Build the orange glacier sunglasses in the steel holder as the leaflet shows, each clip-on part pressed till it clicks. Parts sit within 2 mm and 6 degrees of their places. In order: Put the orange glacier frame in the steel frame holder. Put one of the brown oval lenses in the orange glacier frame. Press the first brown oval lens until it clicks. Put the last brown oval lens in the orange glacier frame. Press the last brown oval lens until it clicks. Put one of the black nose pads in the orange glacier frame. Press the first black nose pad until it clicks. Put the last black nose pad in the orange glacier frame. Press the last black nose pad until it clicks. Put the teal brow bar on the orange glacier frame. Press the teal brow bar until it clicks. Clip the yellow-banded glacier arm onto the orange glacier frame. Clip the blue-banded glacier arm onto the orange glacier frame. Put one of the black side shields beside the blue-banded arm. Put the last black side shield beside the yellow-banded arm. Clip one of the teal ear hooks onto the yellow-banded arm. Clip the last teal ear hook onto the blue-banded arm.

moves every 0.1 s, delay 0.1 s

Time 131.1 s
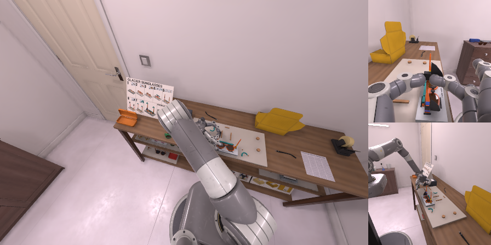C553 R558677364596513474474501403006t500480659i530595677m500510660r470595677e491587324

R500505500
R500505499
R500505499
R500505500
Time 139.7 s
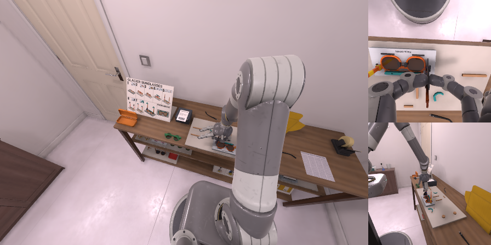C553 R557690360496600500404497529000t500485659i530624657m500508661r470625657e541540307

R501494502492500502500i500494505r500494505
R501492502492500503500i500493506r500496504
R500490501495500502500m500498499
R500488501
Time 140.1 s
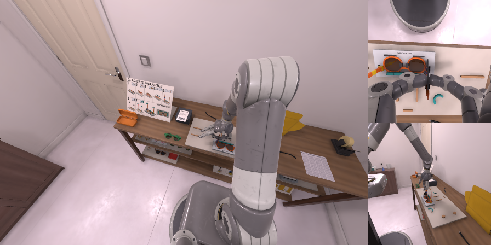C553 R557687360493599490405496530000t500485658i530618662m500507660r470616664e541541309

R500485500499500500500i500498501r500503498
R500483500
R501482501
R501482500
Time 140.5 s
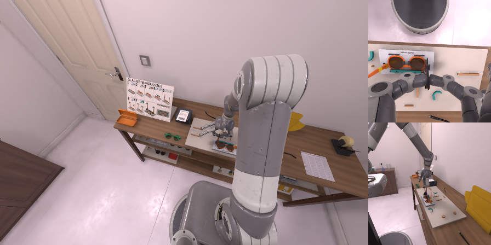C553 R557680361493599489405496529000t500484658i530616664m500507660r470619662e541539306

R500483500i500500501r500499501
R500485500
R500488500
R500491500i500502498r500500499
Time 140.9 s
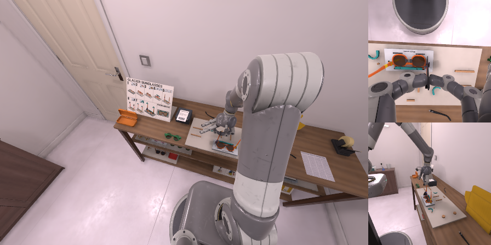C553 R557673361493599489405496530000t500484658i530617664m500507660r470619662e542536301

hold
hold
R500500500
hold
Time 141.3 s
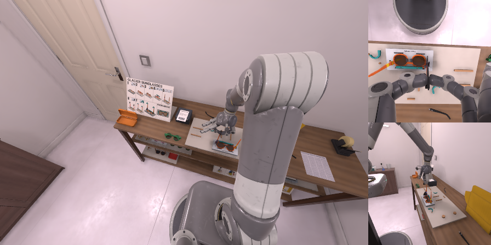C553 R557671361493599488405496530000t500484658i530614666m500507660r470614666e542535300

R502500499
R513499496e502499499
R526497491501500501500e507498497
R540494487
R549493484501501501500
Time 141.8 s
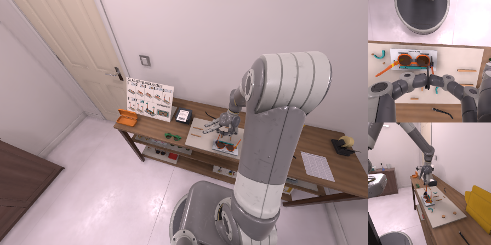C553 R563671359492599489405496530000t500484658i530614666m500507660r470614666e543535299

R549495484501501502500
R544500485
R533506490
R520510494500500500500
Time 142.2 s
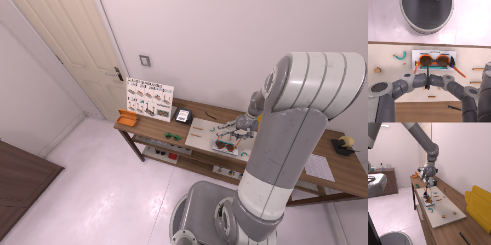C553 R584669352490599491405493530000t500484658i530614666m500507660r470614666e552534297

R509507497
hold
hold
hold
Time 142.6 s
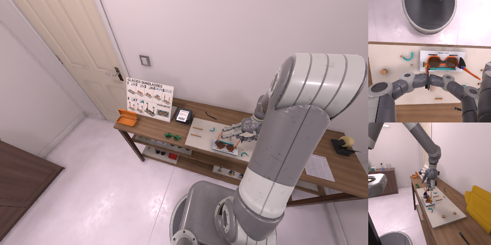C553 R589672350489599491405493530000t500484658i530614666m500507660r470614666e555535299

R500503501
R500506501
R500507500
R500506500
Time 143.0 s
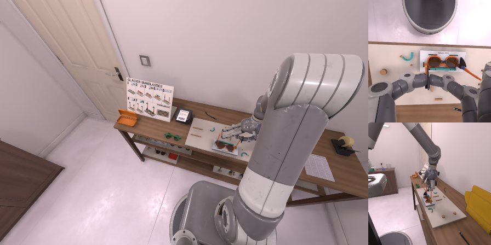C553 R589673351490599491405493530000t500484658i530614666m500507660r470614666e555536300

R500505500
R500505500
R500505500
R500505500
